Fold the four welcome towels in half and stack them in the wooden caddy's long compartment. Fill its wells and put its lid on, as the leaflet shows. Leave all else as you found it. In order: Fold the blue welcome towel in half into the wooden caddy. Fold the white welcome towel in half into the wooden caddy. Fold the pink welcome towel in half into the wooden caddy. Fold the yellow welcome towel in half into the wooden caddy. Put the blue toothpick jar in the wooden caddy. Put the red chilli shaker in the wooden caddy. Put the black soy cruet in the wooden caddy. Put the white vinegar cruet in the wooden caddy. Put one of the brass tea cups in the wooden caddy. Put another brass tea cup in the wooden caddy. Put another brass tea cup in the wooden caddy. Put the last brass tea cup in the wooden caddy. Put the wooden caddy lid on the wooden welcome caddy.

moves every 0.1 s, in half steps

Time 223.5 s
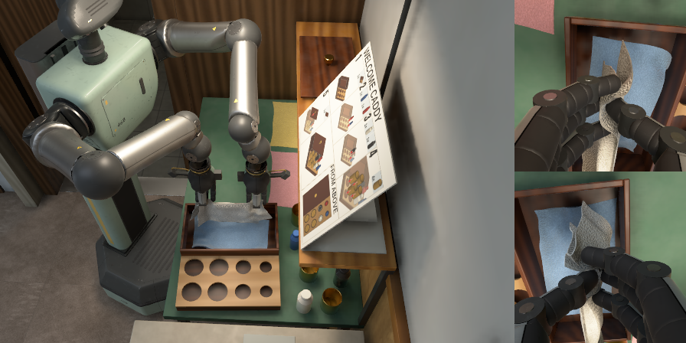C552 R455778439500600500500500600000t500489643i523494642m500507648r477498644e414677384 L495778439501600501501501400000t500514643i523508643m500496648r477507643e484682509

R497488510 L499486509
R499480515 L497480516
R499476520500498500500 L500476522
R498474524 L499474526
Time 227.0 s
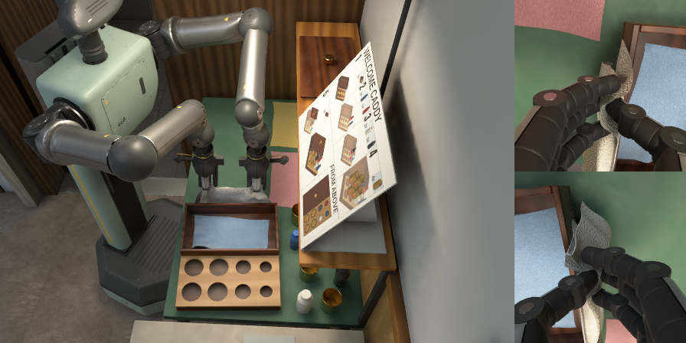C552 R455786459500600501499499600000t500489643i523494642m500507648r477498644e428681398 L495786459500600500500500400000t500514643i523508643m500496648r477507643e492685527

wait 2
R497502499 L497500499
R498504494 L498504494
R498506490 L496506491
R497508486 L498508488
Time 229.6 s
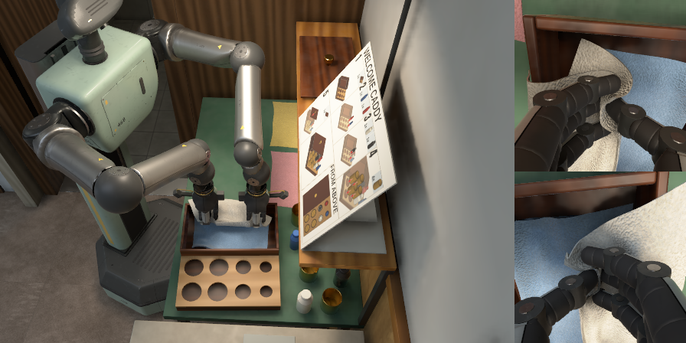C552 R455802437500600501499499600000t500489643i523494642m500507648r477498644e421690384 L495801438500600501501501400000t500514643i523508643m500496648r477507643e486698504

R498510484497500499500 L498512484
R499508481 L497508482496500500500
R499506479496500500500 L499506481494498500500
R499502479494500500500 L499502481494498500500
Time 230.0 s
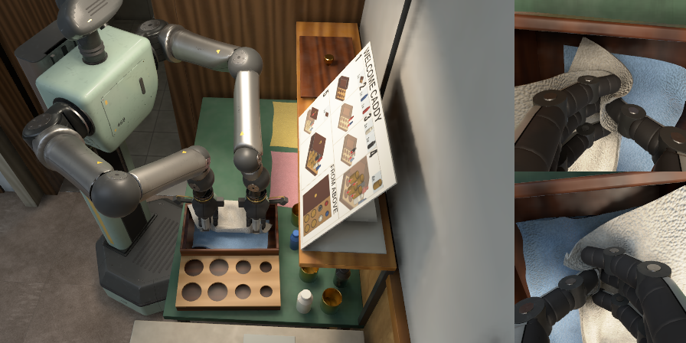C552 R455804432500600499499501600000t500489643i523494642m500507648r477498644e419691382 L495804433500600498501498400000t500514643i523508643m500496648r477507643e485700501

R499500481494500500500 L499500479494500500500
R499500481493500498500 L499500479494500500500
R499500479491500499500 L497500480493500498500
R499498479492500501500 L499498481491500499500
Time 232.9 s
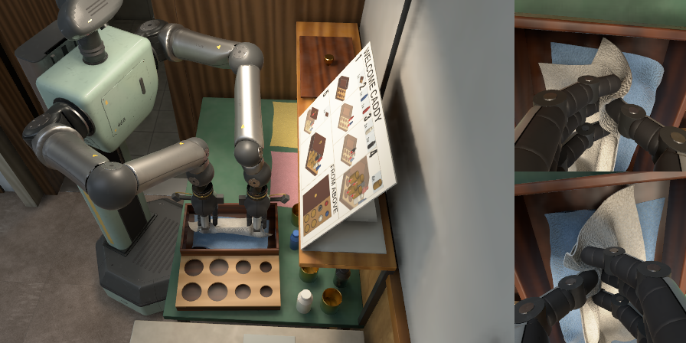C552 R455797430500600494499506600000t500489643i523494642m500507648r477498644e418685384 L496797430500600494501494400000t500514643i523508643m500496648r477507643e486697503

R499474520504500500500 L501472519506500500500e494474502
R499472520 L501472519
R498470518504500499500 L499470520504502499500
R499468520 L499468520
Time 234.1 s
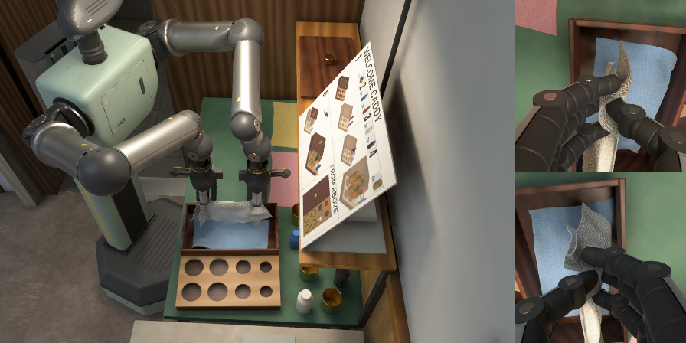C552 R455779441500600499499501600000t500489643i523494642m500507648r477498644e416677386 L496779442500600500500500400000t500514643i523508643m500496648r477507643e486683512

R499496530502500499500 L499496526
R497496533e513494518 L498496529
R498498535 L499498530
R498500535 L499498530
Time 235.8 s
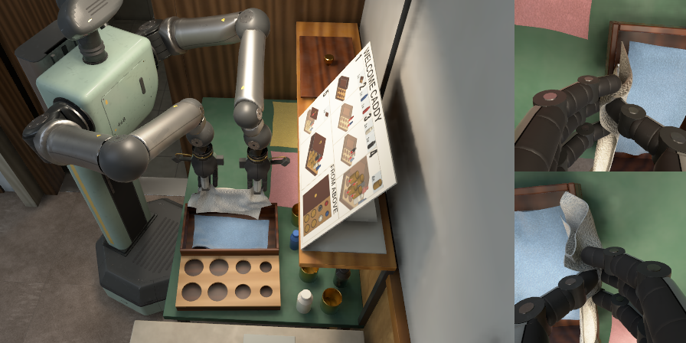C552 R455781455500600500499500600000t500489643i523494642m500507648r477498644e424678395 L496781454500600500500500400000t500514643i523508643m500496648r477507643e490683523

R499500496 L499500496
R499500492 L499500496
R500500489 L498500494502498499500
R500502487 L497502493
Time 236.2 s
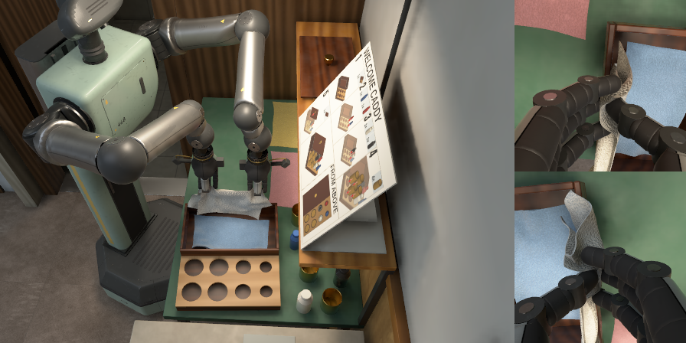C552 R455782453500600500499500600000t500489643i523494642m500507648r477498644e423678394 L496781452500600501501501400000t500514643i523508643m500496648r477507643e490683521

R500504487 L495504493
R498504488 L496506495
R496504489 L496506495
R495506491 L497508497
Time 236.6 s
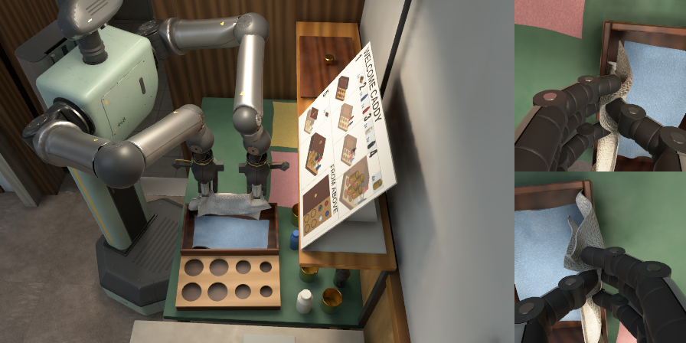C552 R455783450500600500499500600000t500489643i523494642m500507648r477498644e422679392 L495783451500600501501501400000t500514643i523508643m500496648r477507643e489684519

R493508494 L495510498
R495508493 L494512500
R495508491 L494514500
R495510491 L495514498
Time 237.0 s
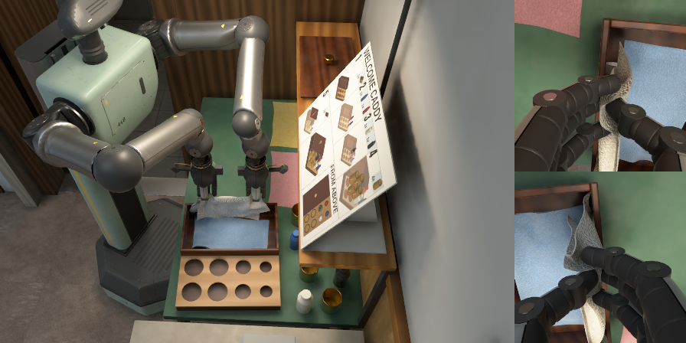C552 R454785448500600500499500600000t500489643i523494642m500507648r477498644e422680390 L495786451500600501501501400000t500514643i523508643m500496648r477507643e490686518

R495510493 L495512498
R495510493 L495512498
R495508491 L497510497
R496508491 L499508496
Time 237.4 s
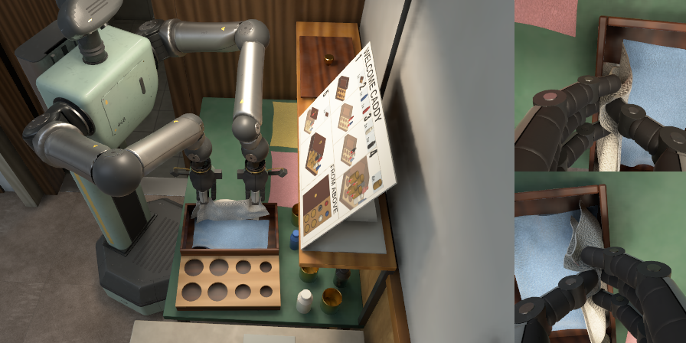C552 R454787446500600500499500600000t500489643i523494642m500507648r477498644e421681389 L494789450500600501501501400000t500514643i523508643m500496648r477507643e490688517

R497510493 L496508495
R497510493 L496508495
R496510491 L498508494
R499508492 L498506494
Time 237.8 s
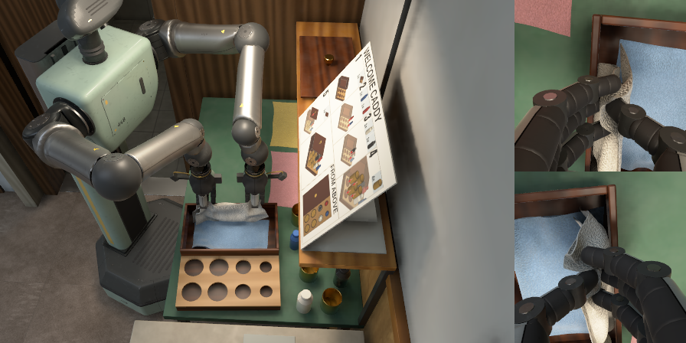C552 R453790444500600501499499600000t500489643i523494642m500507648r477498644e421683387 L494791448500600502501502400000t500514643i523508643m500496648r477507643e490689515

R500506494 L497506497
R499504496 L497504499
R497504499 L497502499
hold
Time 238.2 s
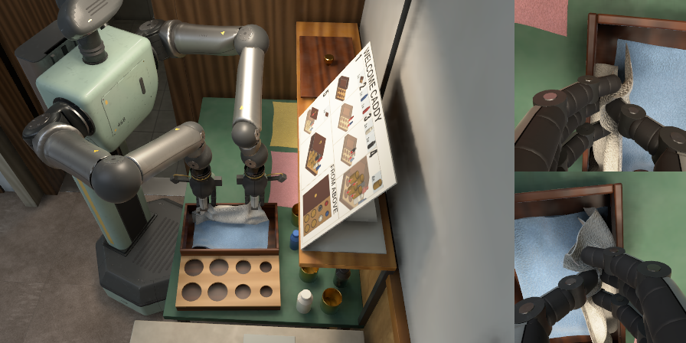C552 R453791443500600500499500600000t500489643i523494642m500507648r477498644e420684387 L494792447500600502501502400000t500514643i523508643m500496648r477507643e489690514

L498498501
R498498501
hold
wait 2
R498492501 L500492500
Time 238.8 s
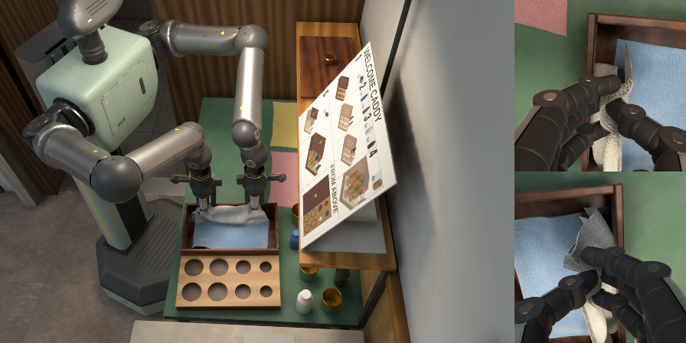C552 R453791443500600500499500600000t500489643i523494642m500507648r477498644e420684387 L494792447500600501501501400000t500514643i523508643m500496648r477507643e489690514

R498486501e496490500 L500484500
R498478501e491482499 L500476500
R500472500 L500470500
R502466499 L501464497
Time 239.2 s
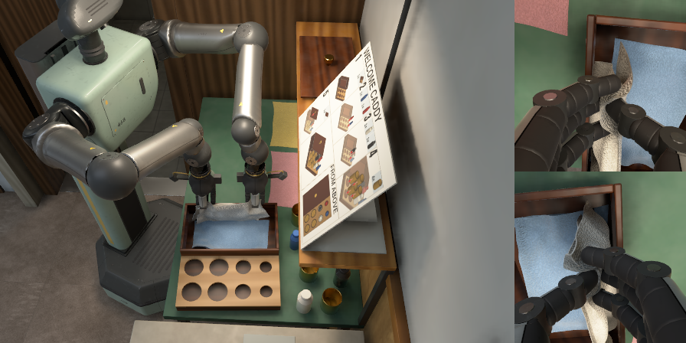C552 R454787443500600501499499600000t500489643i523494642m500507648r477498644e419681387 L494788447500600501501501400000t500514643i523508643m500496648r477507643e489688514

R501464497 L500462496
R499466496503500501500 L502464493
R500468496 L501466491
R502474495500500500500 L500470489
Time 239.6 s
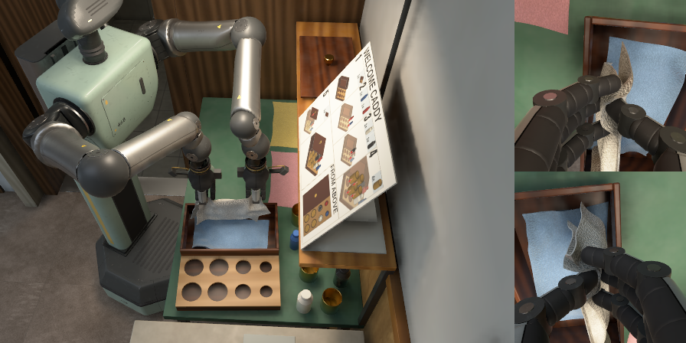C552 R454780442500600502499498600000t500489643i523494642m500507648r477498644e415677385 L495780445500600501501501400000t500514643i523508643m500496648r477507643e487684514

R500478496 L500476487498502501500
R500482494 L501480487
R502486493 L501482487
R500490489 L501486485
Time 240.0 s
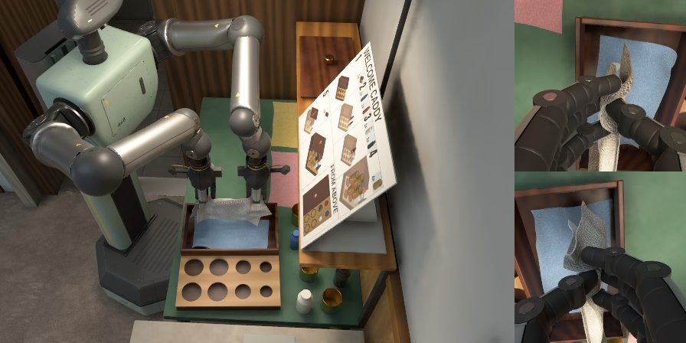C552 R455776440500600501499499600000t500489643i523494642m500507648r477498644e413675385 L495776442500600501500501400000t500514643i523508643m500496648r477507643e485682512

R499492485 L499490481
R499494481 L500492477
R498496477 L498494471
R498496473e485498489 L497494469
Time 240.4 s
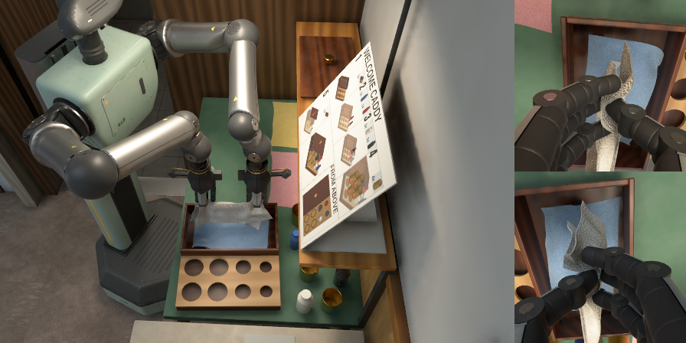C552 R455775436500600501499499600000t500489643i523494642m500507648r477498644e411675382 L496774436500600501500501400000t500514643i523508643m500496648r477507643e482682506

R498496473e483496489 L496494467
R499496475e485498489 L496496467
R498498477 L497498469
R499498479 L499498470
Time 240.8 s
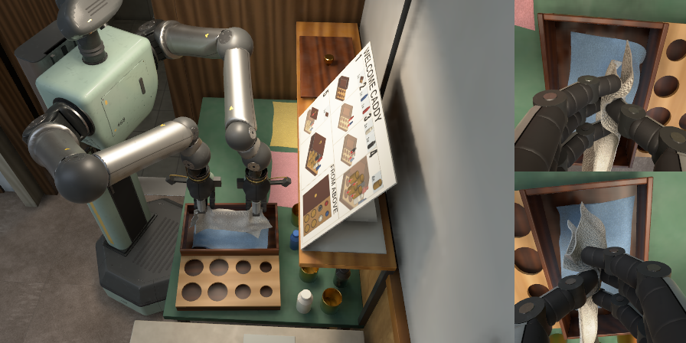C552 R455775430500600501499499600000t500489643i523494642m500507648r477498644e407674380 L495773428500600501500501400000t500514643i523508643m500496648r477507643e478683499

R499500481 L498500473
R499500481 L498500473
R499502481 L498500473
R497504482 L498502471
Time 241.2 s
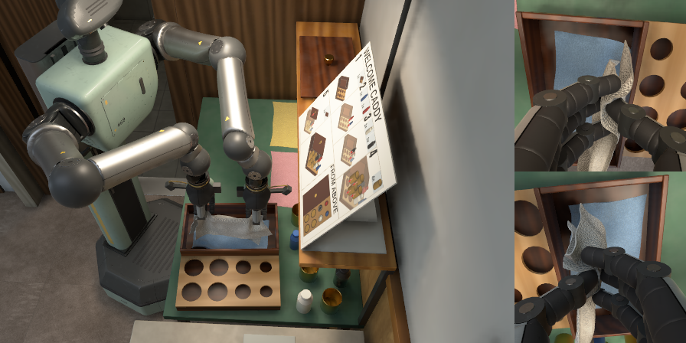C552 R455775425500600501499499600000t500489643i523494642m500507648r477498644e404675377 L495773422500600501500501400000t500514643i523508643m500496648r477507643e473685491

R498504484 L498502473
R499504485 L500502477
R498504490 L499502479
R498502494 L499502485
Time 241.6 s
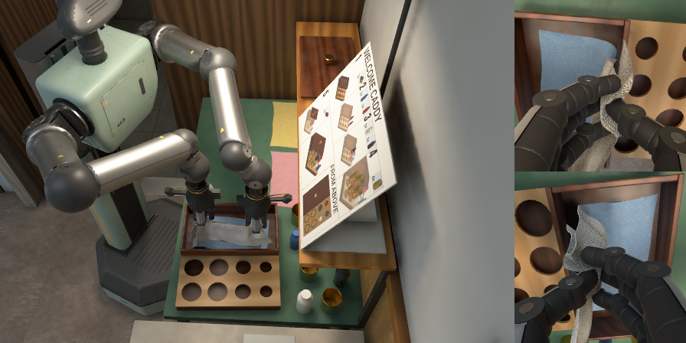C552 R455776421500600501499499600000t500489643i523494642m500507648r477498644e403676376 L495774415500600501500501400000t500514643i523508643m500496648r477507643e467689484

R499500498 L499500492
R500500500
hold
R499498503
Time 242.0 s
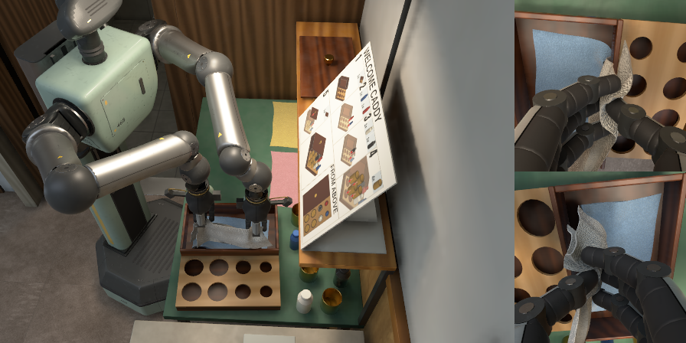C552 R455777420500600501499499600000t500489643i523494642m500507648r477498644e402677375 L496774414500600501500501400000t500514643i523508643m500496648r477507643e465690482

hold
L497498503
hold
hold
L498500505
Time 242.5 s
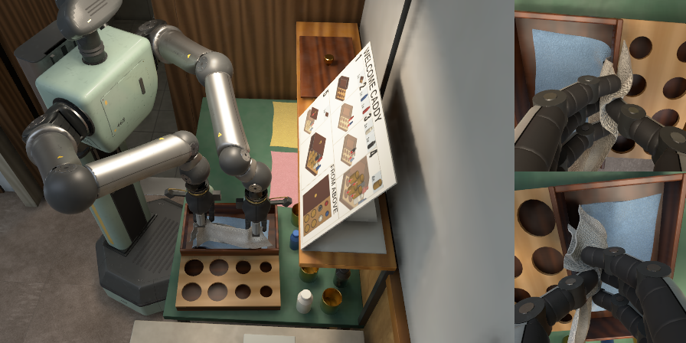C552 R455777420500600501499499600000t500489643i523494642m500507648r477498644e402677375 L495774414500600500500500400000t500514643i523508643m500496648r477507643e465690482

hold
hold
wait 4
L498500507
R500500504 L499502509
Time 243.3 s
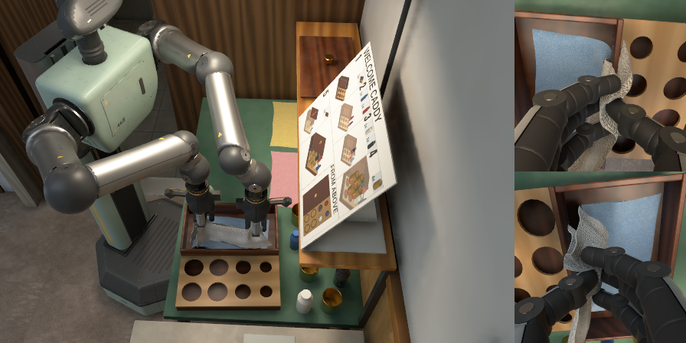C552 R455777420500600501499499600000t500489643i523494642m500507648r477498644e402677375 L495775414500600501500500400000t500514643i523508643m500496648r477507643e466690483

R500504504 L499504513
R500506504 L499504515500498500500
R500506504 L499506515
R500506504 L499510515
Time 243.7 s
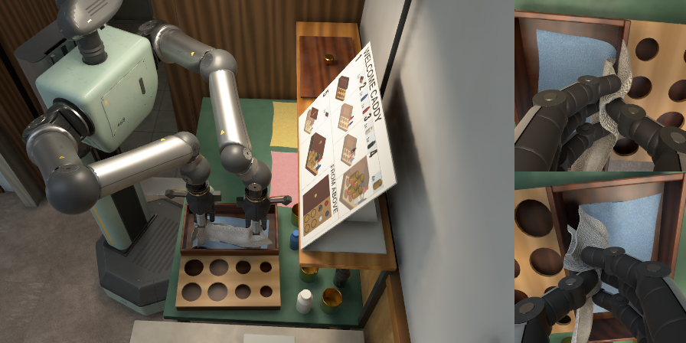C552 R455778421500600501499499600000t500489643i523494642m500507648r477498644e403678375 L495776416500600501501501400000t500514643i523508643m500496648r477507643e468690485

R499508503 L497510516
R499508503 L499510515
R499510503 L499512515
R499512503 L499514513
